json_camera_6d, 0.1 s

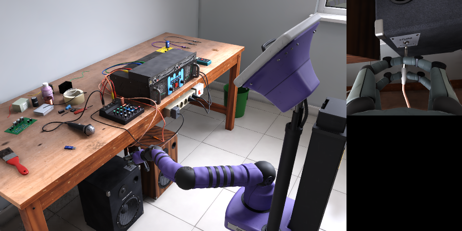R -253 248 1869, -66 21 72, -65 33 -69, 0, tips 18 -8 130, 18 5 130, -18 12 130, -18 -13 131. Camera 1613, -1 -86 -51
{"arm": {"position": [-0.253, 0.248, 1.869], "rotation": [0.386, 0.919, 0.080, -0.646, 0.331, -0.687], "gripper": 0.000, "thumb": [0.018, -0.008, 0.130], "index": [0.018, 0.005, 0.130], "middle": [-0.018, 0.012, 0.130], "ring": [-0.018, -0.013, 0.131]}}

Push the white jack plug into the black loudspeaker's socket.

{"arm": {"position": [-0.254, 0.250, 1.870], "rotation": [0.386, 0.919, 0.081, -0.646, 0.332, -0.687], "gripper": 0.000, "thumb": [0.018, -0.007, 0.130], "index": [0.018, 0.002, 0.129], "middle": [-0.018, 0.009, 0.129], "ring": [-0.018, -0.010, 0.129]}}
